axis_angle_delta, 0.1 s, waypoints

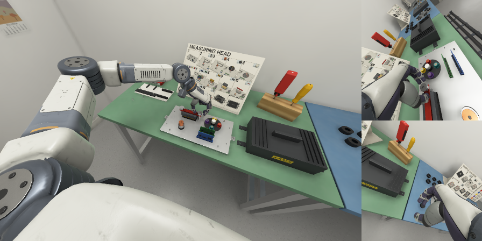R 395 -456 188, 0 0 -100, 98 -21 0, 28, tips 15 26 125, 24 68 125, 7 68 125, -10 40 66, -21 40 60. L 560 111 71, 0 1 -100, -30 95 1, 32, tips 15 -23 124, 24 -71 125, 6 -70 125, -10 -40 65, -22 -39 59. Base. Head 23 49. Camera 121 31 506, 60 26 -76, 39 -92 0

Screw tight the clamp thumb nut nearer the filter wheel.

right position: 0.0 0.0 0.0; gripper: 2.7; thumb: 0.0 0.0 0.0; index: 0.0 0.0 0.0; little: 0.0 0.0 0.0
left position: 0.0 -0.1 0.0; rotation: -0.02 -0.02 1.00 18.4; gripper: 3.3; thumb: 0.0 0.1 0.0; index: 0.1 0.1 0.0; middle: 0.0 0.0 0.0; ring: 0.0 0.0 0.1; little: 0.1 0.0 0.1
base: 0.0 0.0 -0.1
head: -0.2 0.0
